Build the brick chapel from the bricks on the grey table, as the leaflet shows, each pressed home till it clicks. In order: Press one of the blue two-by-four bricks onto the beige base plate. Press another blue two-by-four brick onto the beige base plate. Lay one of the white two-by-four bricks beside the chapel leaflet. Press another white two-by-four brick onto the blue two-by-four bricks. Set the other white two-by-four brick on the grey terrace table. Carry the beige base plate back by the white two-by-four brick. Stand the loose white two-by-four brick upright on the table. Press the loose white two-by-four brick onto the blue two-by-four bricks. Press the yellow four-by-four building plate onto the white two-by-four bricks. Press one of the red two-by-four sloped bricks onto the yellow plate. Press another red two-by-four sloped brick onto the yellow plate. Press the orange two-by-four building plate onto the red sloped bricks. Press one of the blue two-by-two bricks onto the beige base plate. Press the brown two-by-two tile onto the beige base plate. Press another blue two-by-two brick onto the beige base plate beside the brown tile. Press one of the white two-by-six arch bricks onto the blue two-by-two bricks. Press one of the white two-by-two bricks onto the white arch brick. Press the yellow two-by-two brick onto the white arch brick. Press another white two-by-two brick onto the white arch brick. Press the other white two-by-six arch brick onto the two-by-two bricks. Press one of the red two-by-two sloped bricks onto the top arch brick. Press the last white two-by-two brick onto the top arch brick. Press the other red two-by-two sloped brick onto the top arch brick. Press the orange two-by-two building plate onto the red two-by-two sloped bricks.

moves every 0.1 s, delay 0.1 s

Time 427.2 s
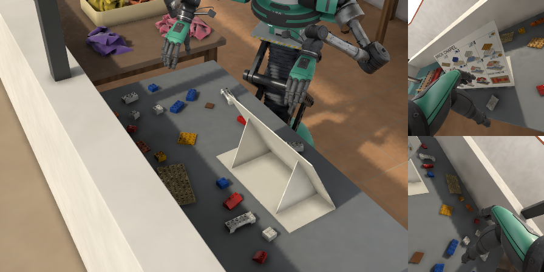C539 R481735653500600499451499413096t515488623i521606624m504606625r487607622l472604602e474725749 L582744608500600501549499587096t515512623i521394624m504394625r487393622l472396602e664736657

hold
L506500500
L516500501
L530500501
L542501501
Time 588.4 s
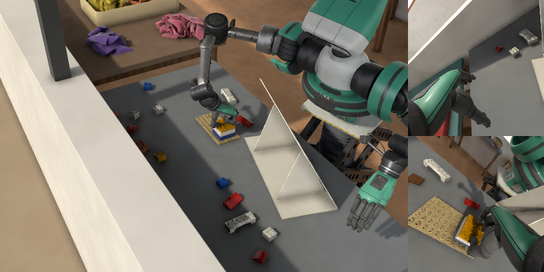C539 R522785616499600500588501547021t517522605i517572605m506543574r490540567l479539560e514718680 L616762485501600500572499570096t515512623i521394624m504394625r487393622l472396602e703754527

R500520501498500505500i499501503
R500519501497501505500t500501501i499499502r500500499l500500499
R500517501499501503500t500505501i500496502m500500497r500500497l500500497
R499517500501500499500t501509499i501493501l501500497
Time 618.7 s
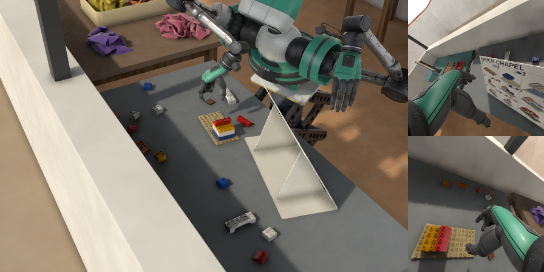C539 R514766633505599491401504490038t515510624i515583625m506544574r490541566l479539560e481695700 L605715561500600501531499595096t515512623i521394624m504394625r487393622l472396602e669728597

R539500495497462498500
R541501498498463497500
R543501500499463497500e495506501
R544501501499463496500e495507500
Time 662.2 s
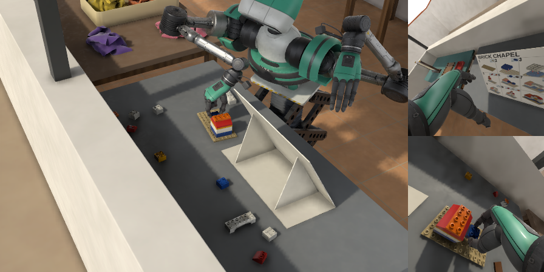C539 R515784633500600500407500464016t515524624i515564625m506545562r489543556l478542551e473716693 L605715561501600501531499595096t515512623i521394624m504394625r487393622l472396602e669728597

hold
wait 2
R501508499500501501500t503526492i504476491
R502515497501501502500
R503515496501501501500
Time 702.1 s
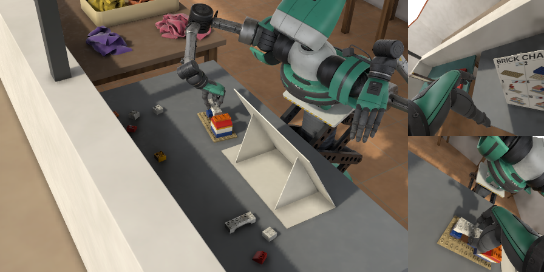C539 R513779640501600501594498533014t515526624i516566625m506545563r490543556l478542550e500721709 L614715525501600501544499590096t515512623i521394624m504394625r487393622l472396602e684728552

R500501500
hold
R501502500
R501508499499501501500
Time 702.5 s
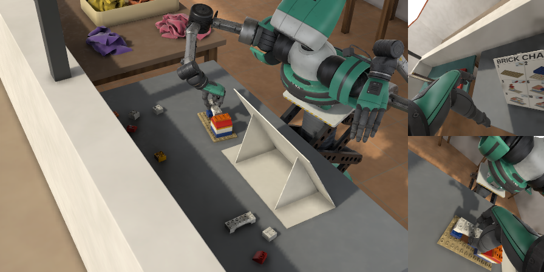C539 R513780640502600501594498534014t515526624i516566625m506545563r490543556l478542550e500721709 L614715525501600501544499590096t515512623i521394624m504394625r487393622l472396602e684728552

R501515497499501502500
R501514497499501502500
R501509497
R501505498
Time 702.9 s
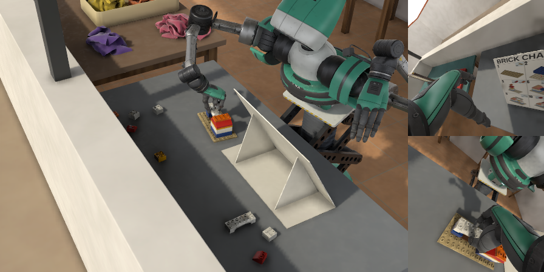C539 R514784639500600500594500533014t515526624i516566625m506545563r490543556l478542550e499722708 L614715525501600501544499590096t515512623i521394624m504394625r487393622l472396602e684728552

R500504499
R498502499
R496501499
R499501500
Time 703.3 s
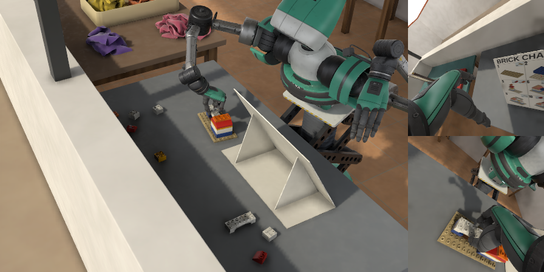C539 R513785639499600499594501533014t515526624i515566625m506545563r490543556l478542550e499723707 L614715525501600501544499590096t515512623i521394624m504394625r487393622l472396602e684727552

R503501501
R505501502
R505501502
R501501501t505533487
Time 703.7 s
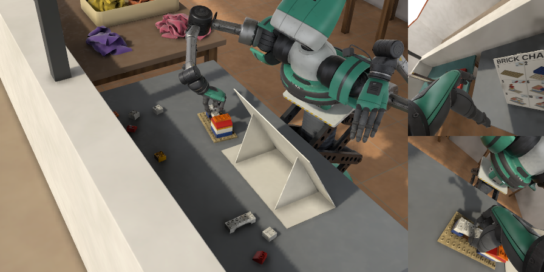C539 R514785639499600499594501533014t515526624i515566625m506545563r490543556l478542550e499723708 L614715525501600501544499590096t515512623i521394624m504394625r487393622l472396602e683728552

R498502499
R497502499
hold
hold
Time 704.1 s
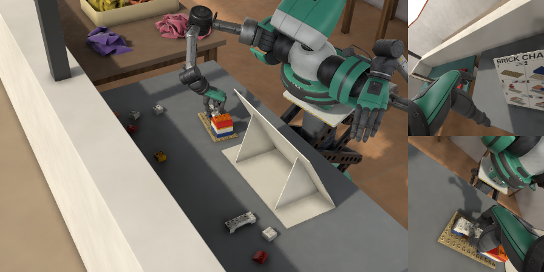C539 R514785639499600499594501533014t515527624i516566625m506545563r490543556l478542550e499723708 L614715525501600501544499590096t515512623i521394624m504394625r487393622l472396602e684728552

hold
Rt502517495i502483495
R499501500t500499500i500499500
Ri500501500
Rt500499500i500501500
R500501500t500499500i500501500
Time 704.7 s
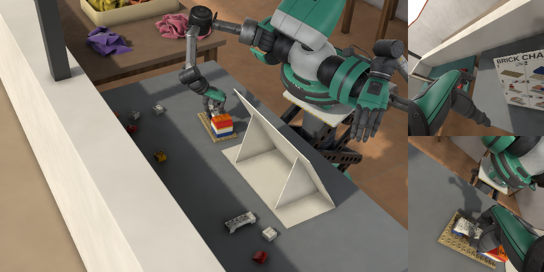C539 R514785639499600499594501533017t515525624i515569625m506545563r490543556l478542550e499723708 L614715525501600501544499590096t515512623i521394624m504394625r487393622l472396602e684728552

Rt500497500i500502500
Rt500495500i500504500m500499504r500498504l500499503
Rt500496500i500504500m500499506
Rt500498500i500502500r500498507l501498506
Ri500499500m500500506r500500504l500499503
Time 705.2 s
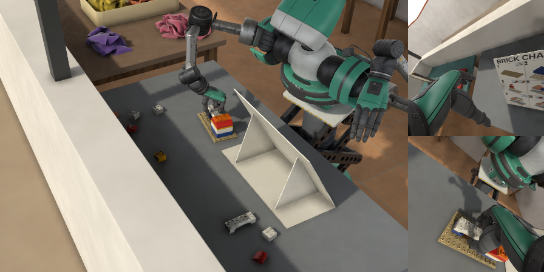C539 R514785639499600499594501533023t515520624i515573626m506544567r490541559l478541553e499723708 L614715525501600501544499590096t515512623i521394624m504394625r487393622l472396602e684728552

Rt500501500i500499500m500500506r500500503l501498504
Rr500500502l501499503
Rr500500502
Rr500500502
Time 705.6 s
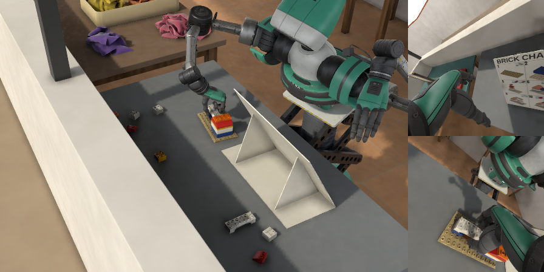C539 R514785639499600499594501533022t515521624i515573626m506544573r490541564l479539558e499723708 L614715525501600501544499590096t515512623i521394624m504394625r487393622l472396602e684727552

Rm500500501r500500502l500500501
hold
Rr500499501
R500498500
R500493500
R500489500t500505500i500495500
R500488501
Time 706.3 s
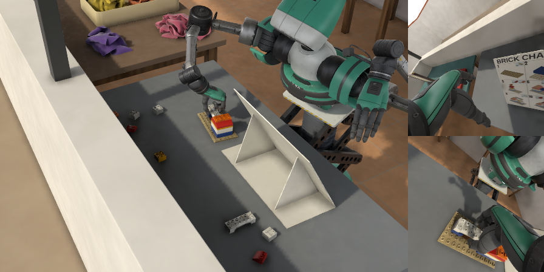C539 R514784639499600499594501533022t515521624i515573626m506544574r490540566l479539559e499723708 L614715525501600501544499590096t515512623i521394624m504394625r487393622l472396602e684728552

R500491501501500499500t500505500i500494500
Rt500504500i500494500
Rt500504500i500494500
Rt500504500i500494500
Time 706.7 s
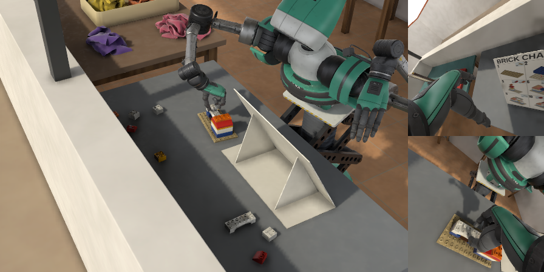C539 R514780639500600500594500533013t515527624i515566626m506544574r490540566l479539559e499722708 L614715525501600501544499590096t515512623i521394624m504394625r487393622l472396602e684728552

Rt500504500i500494500
Rt500504500i501494500
Rt500504500i501494500
Rt500504500i501494500
